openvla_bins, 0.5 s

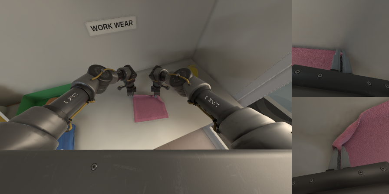R 87 -11 871, 0 57 82, 0 82 -57, 5. L -123 -10 872, 0 57 82, 0 -82 57, 3. Base. Head 0 56. Camera 746, 0 -56 -83

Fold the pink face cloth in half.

128 128 129 129 126 127 9 128 128 129 128 128 128 1 128 128 128 128 128
